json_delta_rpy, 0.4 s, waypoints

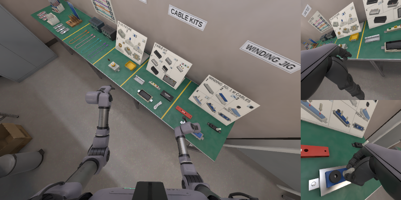R 320 -358 58, -2 -1 -100, 17 -99 1, 13, tips 15 30 125, 21 57 125, 5 59 125, -12 43 55, -28 41 51. L 537 316 236, 0 0 -100, -100 0 0, 96, tips 15 12 123, 26 -105 124, 5 -106 125, -16 -106 122, -40 -102 103. Base. Camera 216 1 968, 36 1 -93, 2 -100 0

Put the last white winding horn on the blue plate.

{"right": {"position": {"x": -0.6, "y": -18.4, "z": 41.8}, "rotation": {"roll": 0.0, "pitch": 0.0, "yaw": 0.5}, "grip": 0.42, "thumb": {"thumb_x": 0.0, "thumb_y": -13.3, "thumb_z": 0.0}, "index": {"index_x": 1.5, "index_y": 17.7, "index_z": -0.1}, "middle": {"middle_x": 0.0, "middle_y": 16.6, "middle_z": 0.1}, "ring": {"ring_x": 0.0, "ring_y": -2.3, "ring_z": 7.4}, "little": {"little_x": 0.2, "little_y": -1.9, "little_z": 6.4}}, "base": {"forward": -0.2, "left": 0.2, "turn_left": 0.0}}
